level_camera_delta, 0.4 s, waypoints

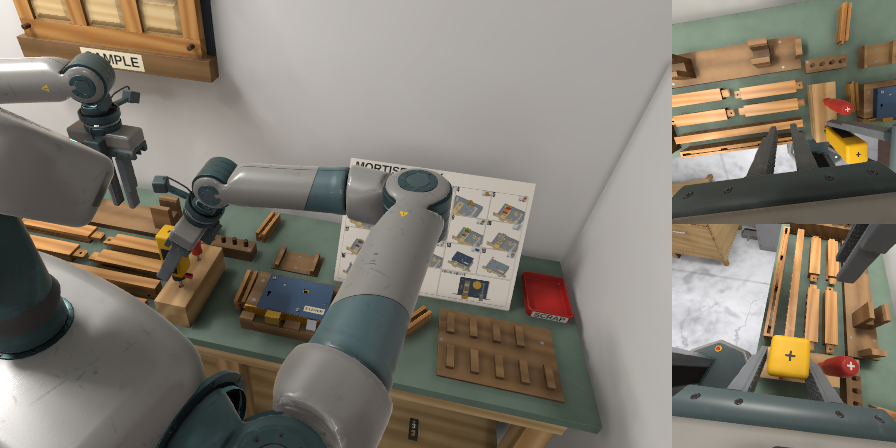R -305 665 662, -48 87 11, 22 0 98, 60. L -411 574 751, 0 100 -1, 98 0 -21, 24. Base. Camera 805, 3 64 77, 100 -5 0

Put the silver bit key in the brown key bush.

R561424490497510498500 L500500500 B500500500
